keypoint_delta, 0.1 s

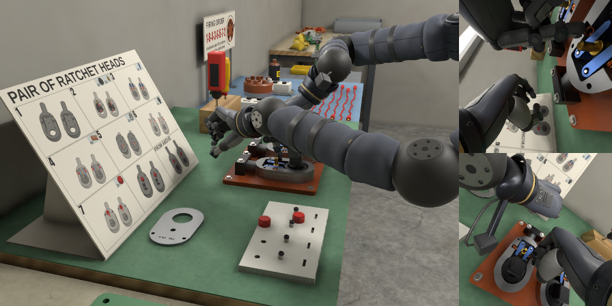R 113 370 942, -2 99 -14, -98 1 22, 0, tips 21 44 81, 17 47 124, 6 44 74, -10 41 66, -22 38 59. L -44 361 948, -70 69 21, -3 26 -97, 5, tips 18 -33 106, 18 -62 108, 7 -44 74, -10 -40 66, -22 -39 59. Base. Camera 422, 0 37 93, 100 0 0

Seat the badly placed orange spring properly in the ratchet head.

R500502499t500500500i500501500m500500500r500499501l500500500 L500500500500501496500499504t500501500i500500500m500500500r500500500l500500500 B500500500
